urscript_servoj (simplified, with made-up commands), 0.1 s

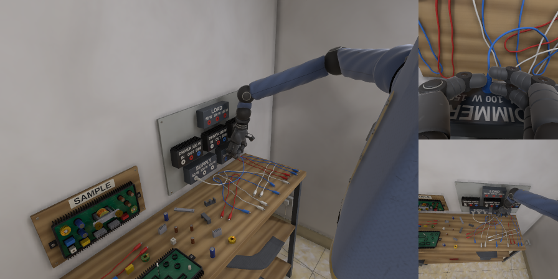R joints 88 59 -108 93 -62 -8 35, 806 -498 98, 18 -1 -98, 4 100 0, 3, tips 0 -14 159, 15 10 160, -15 14 161. Torso joints 835. Base. Camera 113 538 750, 60 -70 -40, -77 -63 -6
servoj([1.5437, 1.0221, -1.8897, 1.6170, -1.0836, -0.1465, 0.6135])
rq_move(250)
set_thumb([0.000, -0.014, 0.159])
set_index([0.015, 0.010, 0.160])
set_middle([-0.015, 0.014, 0.161])
set_torso([0.835])
set_base([0.000, 0.000, 0.0000])

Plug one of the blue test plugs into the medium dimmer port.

servoj([1.5439, 1.0211, -1.8900, 1.6156, -1.0850, -0.1456, 0.6123])
rq_move(231)
set_thumb([0.000, -0.020, 0.159])
set_index([0.015, 0.019, 0.160])
set_middle([-0.015, 0.018, 0.160])
set_base([0.000, 0.000, 0.0007])
